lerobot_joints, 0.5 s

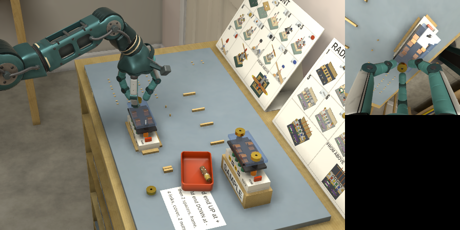R joints 10 19 85 -7 -64 -170, 545 -91 940, 0 0 -100, -95 33 0, 30, tips 0 -24 152, 20 12 152, -20 12 152. Torso joints 824. Base. Camera -174 -954 1737, 56 57 -61, 72 -69 2
{"j1.pos": 9.6, "j2.pos": 18.5, "j3.pos": 84.5, "j4.pos": -6.9, "j5.pos": -63.8, "j6.pos": -169.8, "grip.pos": 21, "thumb_x.pos": 0.0, "thumb_y.pos": -23.8, "thumb_z.pos": 152.2, "index_x.pos": 20.1, "index_y.pos": 11.6, "index_z.pos": 152.1, "middle_x.pos": -20.5, "middle_y.pos": 11.8, "middle_z.pos": 152.2, "t1.pos": 824.1, "forward.pos": 0.0, "left.pos": 0.0, "turn_left.pos": 0.0}

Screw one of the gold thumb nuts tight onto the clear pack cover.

{"j1.pos": 9.4, "j2.pos": 18.5, "j3.pos": 84.3, "j4.pos": -7.6, "j5.pos": -63.6, "j6.pos": -168.6, "grip.pos": 14, "thumb_x.pos": 0.0, "thumb_y.pos": -17.0, "thumb_z.pos": 152.2, "index_x.pos": 14.2, "index_y.pos": 7.7, "index_z.pos": 152.2, "middle_x.pos": -14.7, "middle_y.pos": 8.0, "middle_z.pos": 152.2, "t1.pos": 824.1, "forward.pos": 0.0, "left.pos": 0.0, "turn_left.pos": 0.0}
